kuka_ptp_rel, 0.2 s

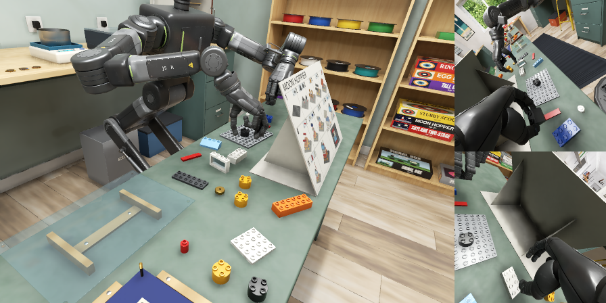R joints 73 63 -59 102 77 -63 6, 545 -286 852, 0 0 -100, 87 50 0, 46, tips 15 16 124, 24 77 126, 6 77 126, -10 40 65, -21 39 59. L joints 75 26 -55 95 85 -81 -25, 492 18 867, -1 0 -100, -7 100 0, 25, tips 15 -26 124, 24 -66 125, 6 -66 125, -10 -43 56, -22 -42 51. Torso joints 188. Base. Camera 855 -919 1173, -44 76 -49, 84 54 8

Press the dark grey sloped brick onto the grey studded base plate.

R: PTP_REL {A1 0.78, A2 -0.30, A3 0.91, A4 -9.95, A5 3.22, A6 0.23, A7 -7.96}
L: PTP_REL {A1 1.61, A2 -4.29, A3 -0.59, A4 -6.27, A5 5.86, A6 -5.23, A7 -13.93}
L: GRIP(10.4)
